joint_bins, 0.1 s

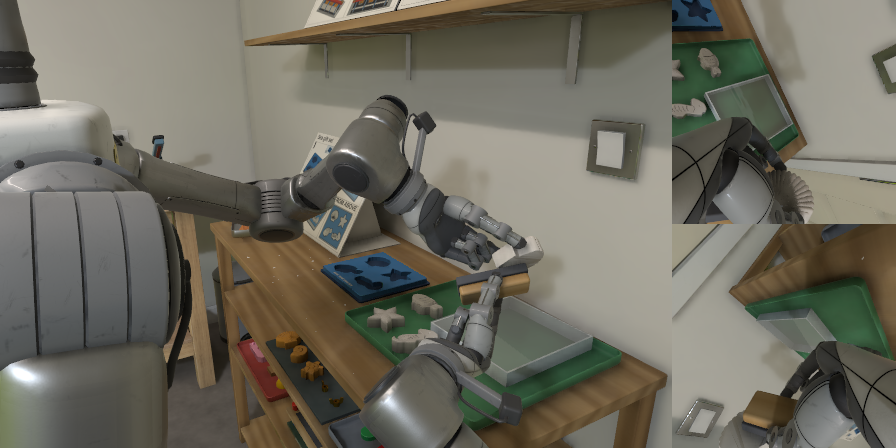R joints -9 7 4 128 -127 38 -30, 539 -176 188, 76 26 60, 50 34 -79, 19, tips 15 28 134, 16 77 135, 7 49 68, -11 46 61. L joints 63 17 -42 111 -147 90 -16, 576 -170 237, 38 -88 -28, -54 -46 70, 31, tips 13 -18 134, 16 -82 135, 7 -49 67, -11 -46 60. Torso joints 734. Base. Camera 55 -554 480, 51 80 -31, 83 -55 -4

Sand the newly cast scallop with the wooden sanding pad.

128 128 128 128 128 128 128 10 128 128 128 128 128 128 128 128 128 128 128 128 125 131 127 137 127 132 132 40 128 128 128 128 128 128 128 128 128 128 128 128 128 128 128 128
